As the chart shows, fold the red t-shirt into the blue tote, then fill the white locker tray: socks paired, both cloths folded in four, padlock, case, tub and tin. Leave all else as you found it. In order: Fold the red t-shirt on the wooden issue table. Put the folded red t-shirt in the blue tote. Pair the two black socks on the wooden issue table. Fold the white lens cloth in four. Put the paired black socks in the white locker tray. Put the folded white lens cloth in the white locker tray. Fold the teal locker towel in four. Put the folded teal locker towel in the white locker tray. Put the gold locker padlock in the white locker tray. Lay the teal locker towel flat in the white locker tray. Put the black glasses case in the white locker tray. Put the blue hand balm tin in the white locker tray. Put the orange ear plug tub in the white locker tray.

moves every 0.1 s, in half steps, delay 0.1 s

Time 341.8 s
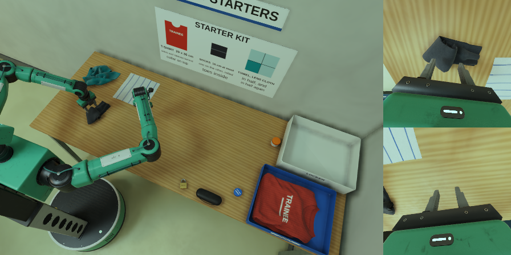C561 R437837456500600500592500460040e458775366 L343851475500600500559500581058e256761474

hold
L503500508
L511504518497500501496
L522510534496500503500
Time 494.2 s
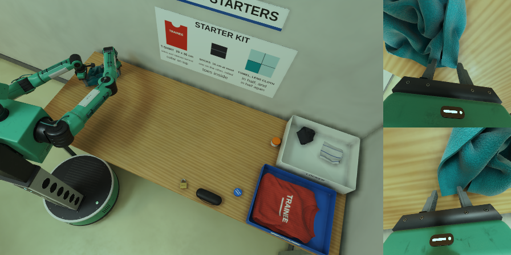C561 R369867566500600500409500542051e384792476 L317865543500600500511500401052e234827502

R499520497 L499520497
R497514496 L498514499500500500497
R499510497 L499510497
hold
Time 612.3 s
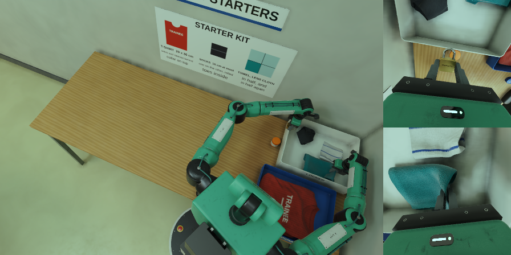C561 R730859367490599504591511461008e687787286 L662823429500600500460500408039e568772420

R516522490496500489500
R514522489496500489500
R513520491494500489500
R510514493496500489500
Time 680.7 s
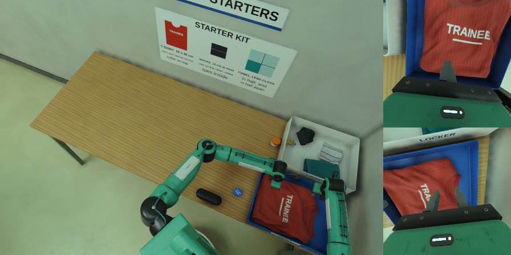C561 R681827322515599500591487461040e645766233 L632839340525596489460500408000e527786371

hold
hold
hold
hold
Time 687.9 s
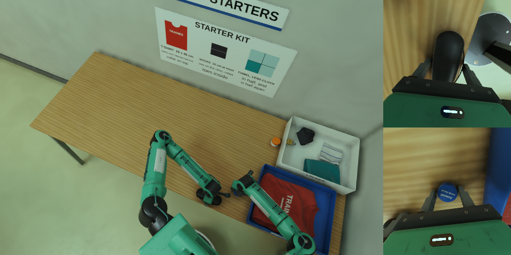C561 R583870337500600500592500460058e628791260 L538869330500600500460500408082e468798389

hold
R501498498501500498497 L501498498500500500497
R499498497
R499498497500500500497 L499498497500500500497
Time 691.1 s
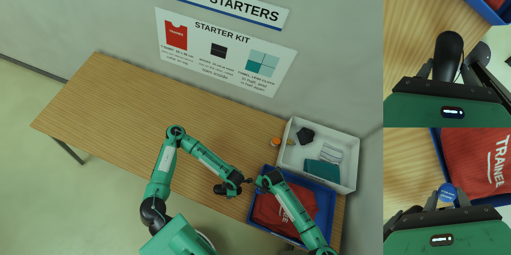C561 R609836332500600500586500450048e639771246 L564839333500600499501499400070e488784389

R566494487501506498500 L566494511503468499500
R567494485501508498500 L564494510503468499500
R567494485500506500500 L564494510501468498500
R566494487500506500500 L566494511500466500500
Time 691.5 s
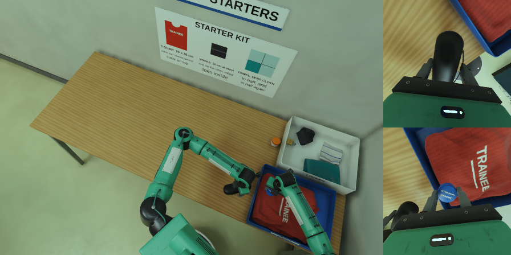C561 R623835330500600500584500445048e642771240 L577838336500600500524500403070e498785387

R566494487501506498500 L566494511500466500500
R566494487501508498500 L566492511501468498500
R566494487500508500500 L564492510501468498500e544494481
R566494487500506500500 L564492510501468498500e548490478
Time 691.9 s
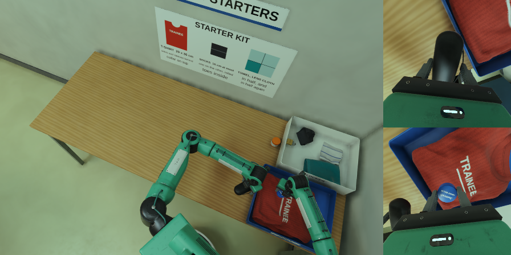C561 R637835327500600500581500441048e644772235 L591837338500600500547500412070e508785383

R566494487501506498500 L564494510500468500500
R564492486499506497500 L566494511500466500500
R564492486498506499500 L565492513501466498500
R565494488500506500500e502498501 L565492513501468498500
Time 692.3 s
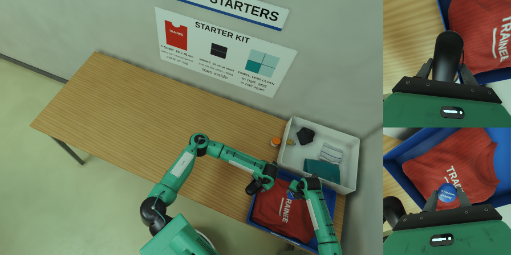C561 R651834324500600500579500438048e645772232 L605836341499600500567500426070e518784378

R565494488500508500500e499498502 L563492512501468498500
R564494486501508498500e500500504 L564494510501468498500
R561494487501506498500e498502508 L563494512501468498500
R563494487500506500500e497502512 L563492512500468500500
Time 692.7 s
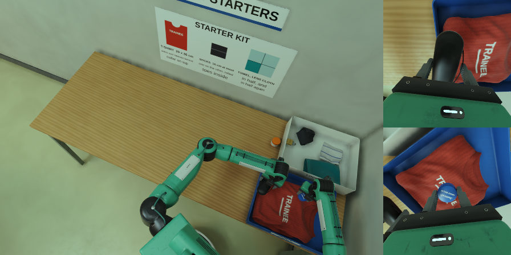C561 R665833322500600500575500434048e646771231 L619835343500600500582500443070e528783371

R553492490500506500500 L553492509500472500500
R539494492 L539494507501478498500
R520496494 L520496505501488498500
L505496503501494498500
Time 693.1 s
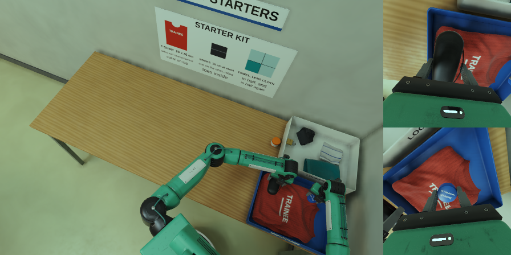C561 R676832320500600500573500432048e645771232 L630834345500600500591500459070e537782363

R498496499
hold
R498498499500502500500
hold
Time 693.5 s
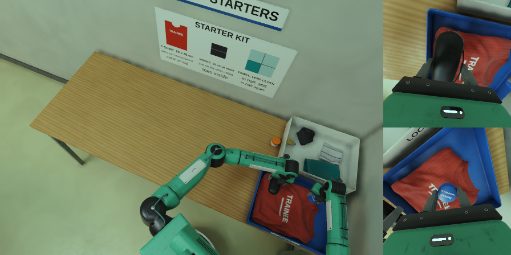C561 R677832320500600500573500432048e645771232 L630834345500600500592500461070e538781362

hold
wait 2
R493496501 L496496500
hold
hold
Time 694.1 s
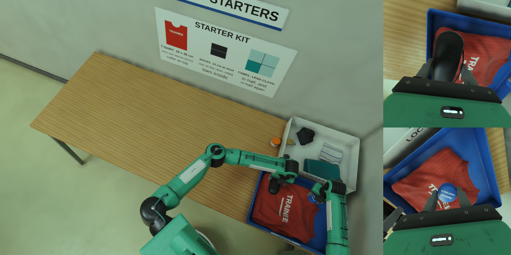C561 R676832320500600500572500431048e645771232 L630834345500600500592500461070e538781362

L497498501
hold
hold
B503500500
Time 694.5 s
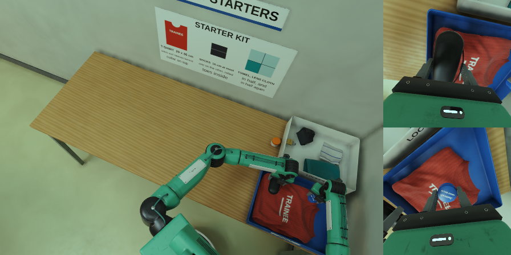C561 R676832320500600500572500431048e645771232 L630834346500600500592500461070e538781362

B510500500
B519500500
B528500500
B535500500
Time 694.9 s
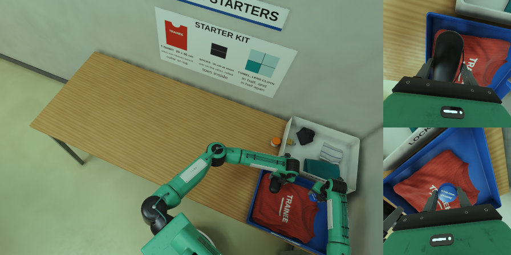C561 R679831322500600500572500431048e648771235 L632834348500600500592500461070e541782365

B540500500
B544500500
B548500500
B551500500
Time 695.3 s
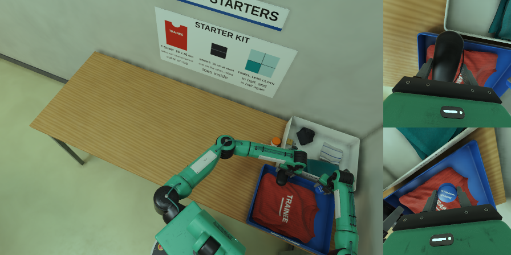C561 R691832334500600500572500431048e660771246 L645835359500600500592500461070e552782376

B552500500
L497498501 B551500500
B549500500
B546500500
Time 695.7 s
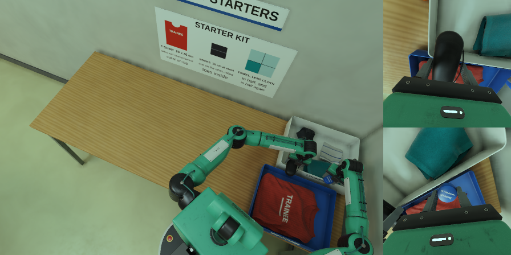C561 R707832348500600500572500431048e676771260 L661835374500600500592500461070e568782390

B541500500
B534500500
B527500500
B520500500
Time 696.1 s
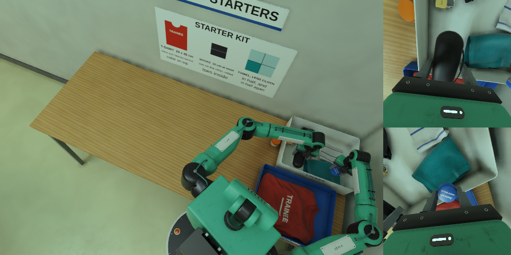C561 R720832360500600500572500431048e689771271 L674835385500600500592500461070e581781402

B512500500
hold
hold
hold
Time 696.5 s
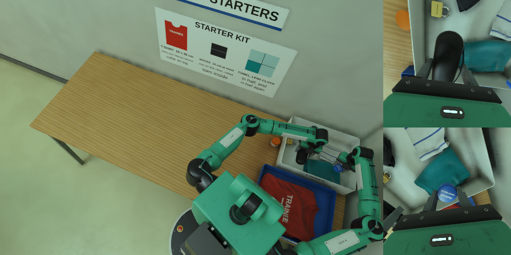C561 R724832363500600500572500431048e693771275 L678835389500600500592500461070e585781406

hold
hold
hold
hold
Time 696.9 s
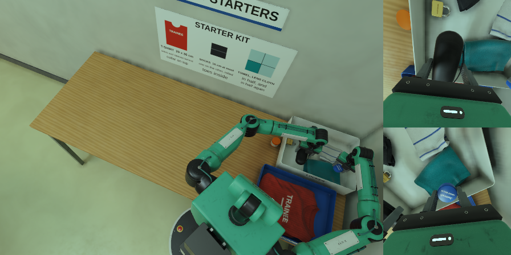C561 R724832363500600500572500431048e693771275 L678834389500600500592500461070e585781406

hold
L500506500
L504520502
L511538501
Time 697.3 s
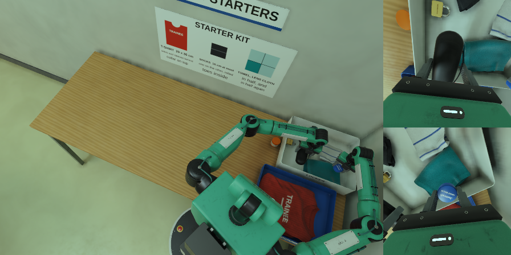C561 R724832363500600500572500431048e693771275 L678835389500600500592500461070e585782405

L514548502
L513556501
L509558500
L502558501
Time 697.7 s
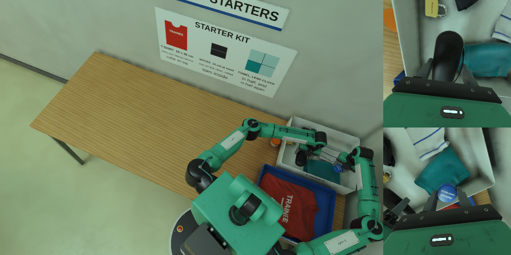C561 R724832363500600500572500431048e693771275 L681845389500600500592500461070e588787402

L500556500
L498556499e508526482
L500552500e511520481
L499542502
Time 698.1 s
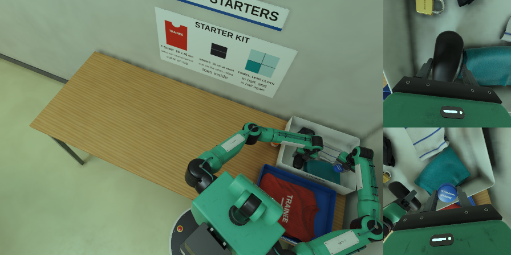C561 R724832363500600500572500431048e693771275 L682858389500600500592500461070e589793399

L497532501
L496522498
L496516498
L498510499
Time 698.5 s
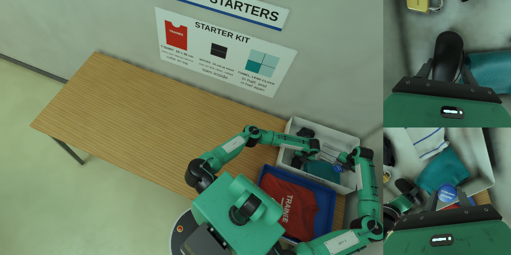C561 R724832363500600500572500431048e693771275 L682865389500600500592500461070e590796397

L497506501
hold
L496500500
hold
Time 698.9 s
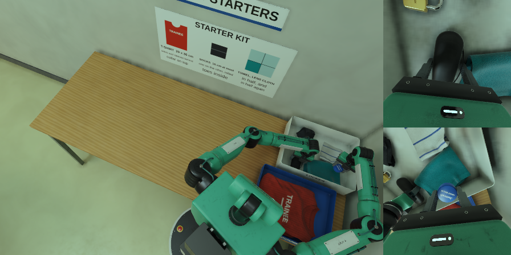C561 R724832363500600500572500431048e693771275 L683867389500600500592500461070e590797396

hold
L496500500500500500513
hold
hold
hold
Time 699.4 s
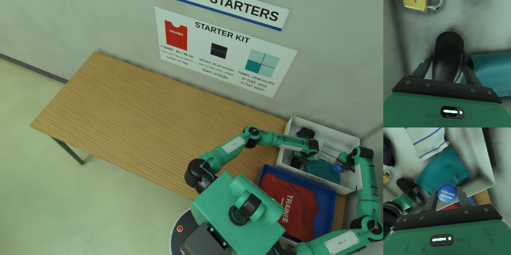C561 R724832363500600500572500431048e693771275 L682868390500600500592500461083e590797396

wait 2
L498490499
L498480499
L498468499
L496460500
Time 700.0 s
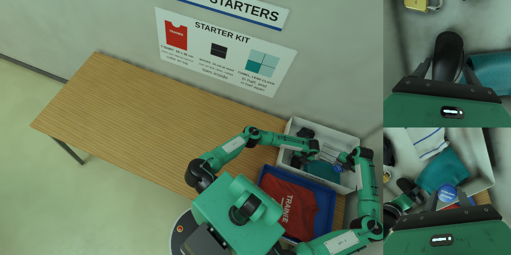C561 R724832363500600500572500431048e693771275 L683866389500600500592500461083e590797397

L496454500
L495452502500502500500
L492448507500508500500
L488442512500516500500
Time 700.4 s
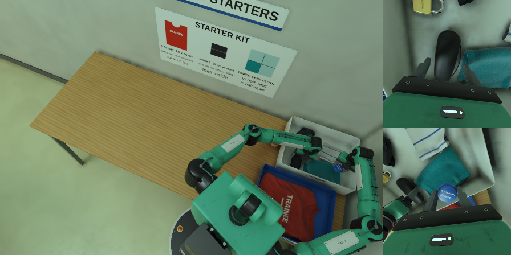C561 R724832363500600500572500431048e693771275 L682857389500600500592500460083e589793399

L480434519500526500500e487466523
L476430524500532500500e486460526
L474436528500536500500
L475448526500536500500
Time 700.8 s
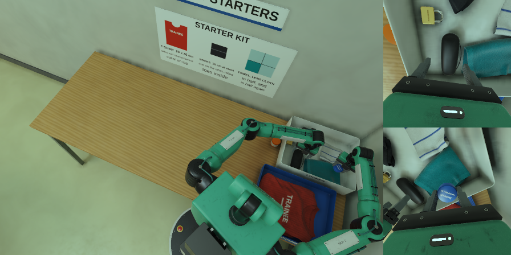C561 R724832363500600500572500431048e693771275 L679845393500600500584500445083e586786404

L473466525500536500500
L473484525500536500500
L474496523500536500500
L474500523500536500500
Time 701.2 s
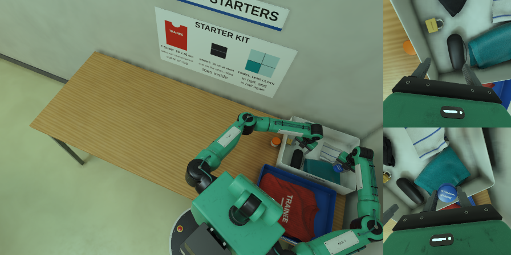C561 R724832363500600500572500431048e693771275 L675837399500600500566500425083e581782410

L472502522500536500500
L472500522500536500500
L474500523500536500500e482498514
L475500521500536500500e485494513
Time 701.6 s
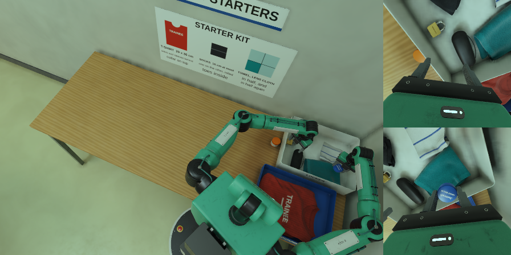C561 R724832363500600500572500431048e693771275 L669838404500600500545500410083e576783414

L474500523500536500500
L472502522500536500497
L472502522500536500500
L474500523500536500500
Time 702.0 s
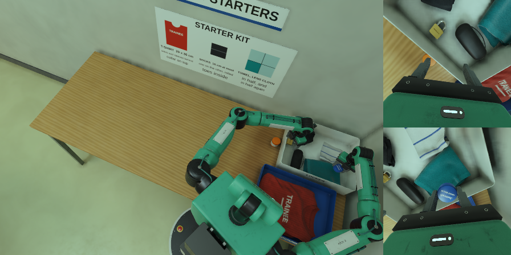C561 R724832363500600500572500431048e693771275 L664838409500600500519500402083e571782418

L474500523500536500500
L475500521500536500500
L473502520502536501500
L473500520502536501500
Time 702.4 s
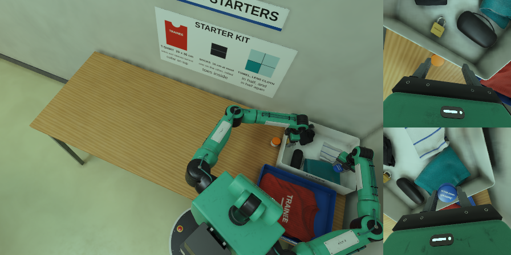C561 R724832363500600500572500431048e693771275 L660839414500600500493500400080e565782421

L474500523500534500500e484496510
L476500522500532500500e482494509
L479500517500526500500
L484500510500518500500
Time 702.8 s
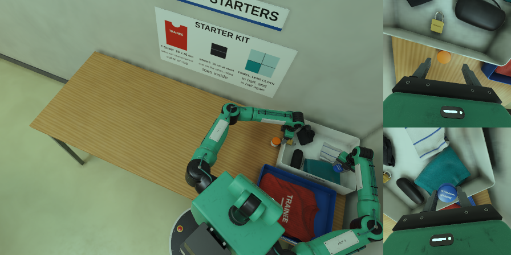C561 R724832363500600500572500431048e693771275 L655839418500600500469500405080e561782424

L492498503500510500500
L497498501
hold
hold
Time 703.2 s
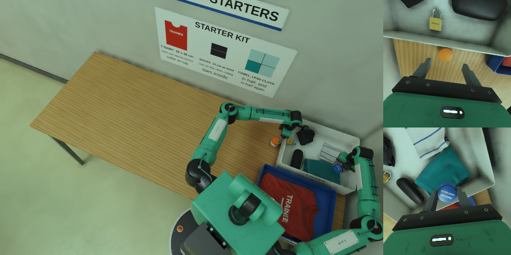C561 R724832363500600500572500431048e693771275 L653839420500600500460500408080e559782425

L496508498
L496520500
L492538503
L492550503
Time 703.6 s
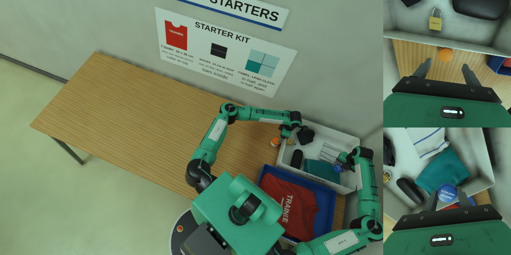C561 R724832363500600500572500431048e693771275 L653841420500600500460500408080e559783425

L492554503
L493550501
L496544500
L496542498
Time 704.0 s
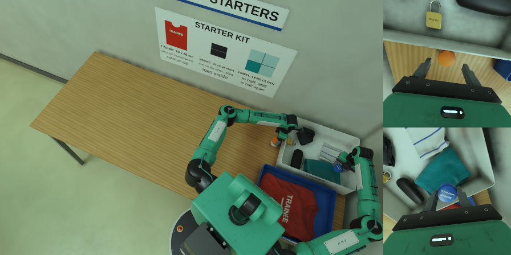C561 R724832363500600500572500431048e693771275 L652852421500600500460500408080e558788424

L498540499e511516492
L498538499
L499528497
L499518497
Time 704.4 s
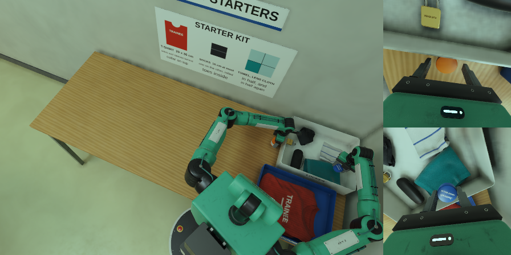C561 R724832363500600500572500431048e693771275 L651861421500600500460500408080e558792423

L498508499
L498502499
hold
hold
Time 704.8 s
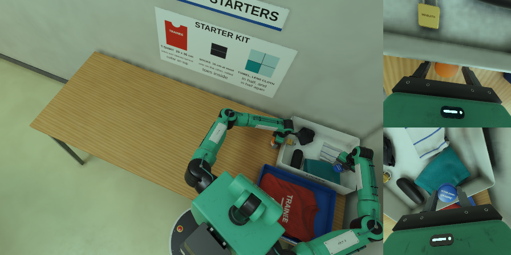C561 R724832363500600500572500431048e693771275 L651864421500600500460500408080e559793423

hold
hold
L499498497
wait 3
L498496499500500500497
hold
hold
L498498499500500500497
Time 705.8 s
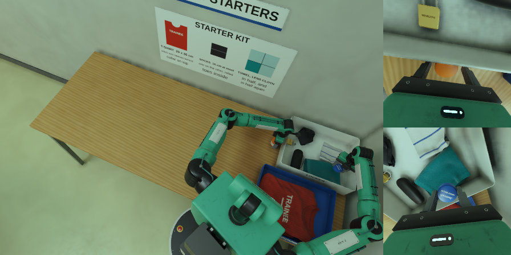C561 R724832363500600500572500431048e693771275 L652864421500600500460500408077e559793423

hold
L499498497500500500497
hold
L498498499500500500497
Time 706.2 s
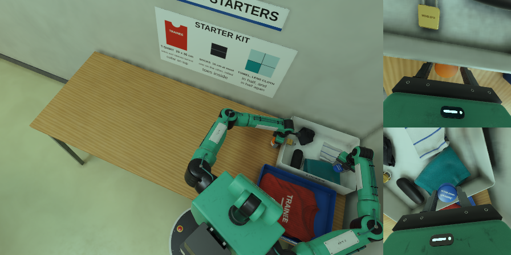C561 R724832363500600500572500431048e693771275 L652864421500600500460500408071e559793422

hold
L496498498501500498497
hold
L498498499500500500497
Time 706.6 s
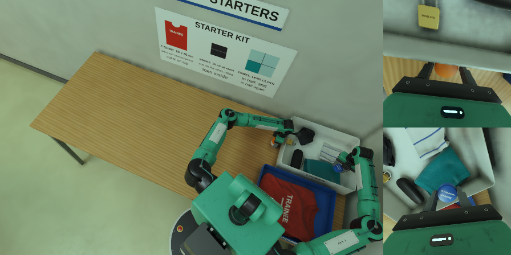C561 R724832363500600500572500431048e693771275 L652864421500600500460500408065e559793423

hold
L498498499500500500497
hold
L498498499500500500497
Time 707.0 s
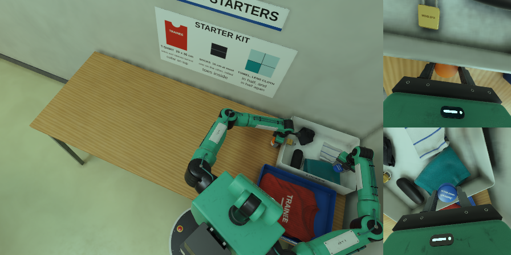C561 R724832363500600500572500431048e693771275 L652864421500600500460500408059e559793423

hold
L499498497500500500497
hold
L498498499500500500497
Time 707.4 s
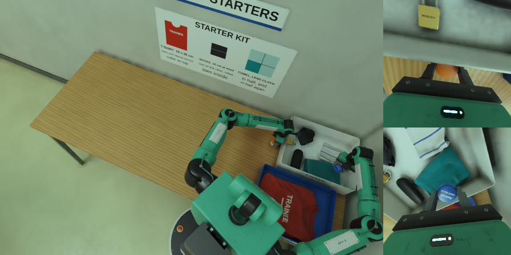C561 R724832363500600500572500431048e693771275 L652864421500600500460500408053e559793422

hold
hold
L496498498500500500497
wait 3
L498490499
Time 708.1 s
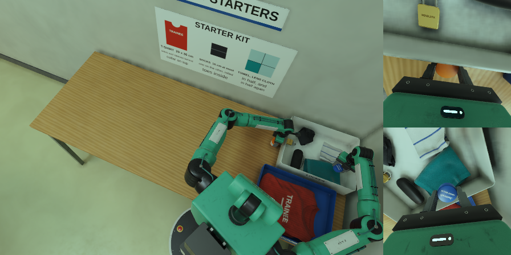C561 R724832363500600500572500431048e693771275 L651864421500600500460500408051e559793422

L498482499
L498470499
L496462498
L496456500
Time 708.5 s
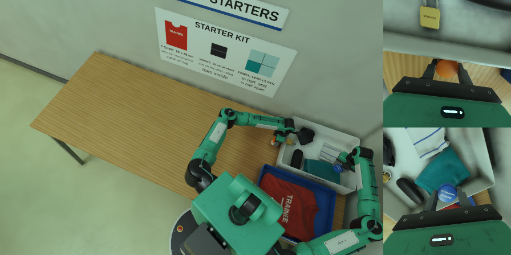C561 R724832363500600500572500431048e693771275 L651860421500600500460500408051e558792423

L496456500
L496450498
L499442497e503470504
L499436497
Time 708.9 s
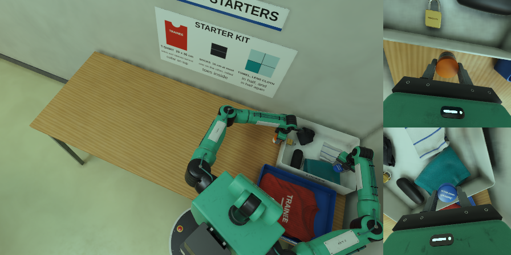C561 R724832363500600500572500431048e693771275 L651850421500600500460500408051e557788424

L499434497
L502434496
L505438494
L518456486
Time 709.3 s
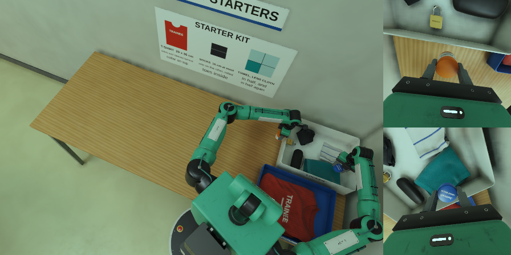C561 R724832363500600500572500431048e693771275 L652837420500600500460500408051e558782425

L534472478
L547486471
L554492465e558492465
L556496464
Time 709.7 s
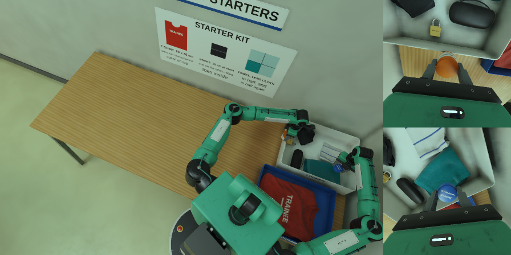C561 R724832363500600500572500431048e693771275 L659832416500600500460500408051e564779422

L553498467
L543506474
L529518480501500498500
L514530489
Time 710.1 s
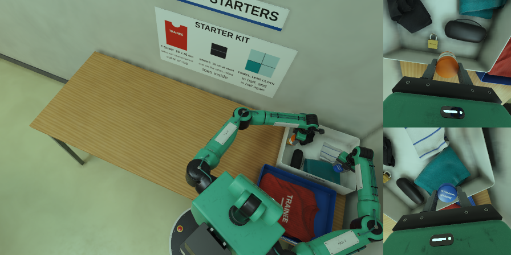C561 R724832363500600500572500431048e693771275 L670833410499600500460500408051e575778415

L503538495
L497536501
L497526501
L498512499
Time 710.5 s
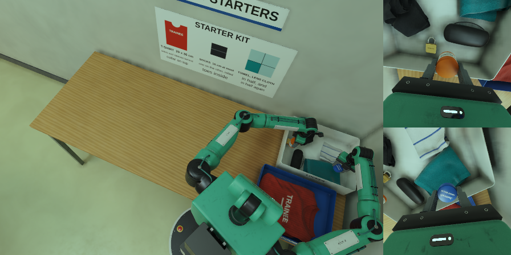C561 R724832363500600500572500431048e693771275 L671841409500600500460500408051e577782413

hold
L496498498
hold
hold
L498508499
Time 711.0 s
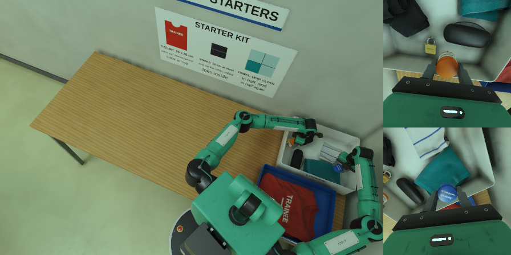C561 R724832363500600500572500431048e693771275 L671842409500600500460500408051e577783413

L498520499
L496536498
L496548500e509518491
L496556500e508524488
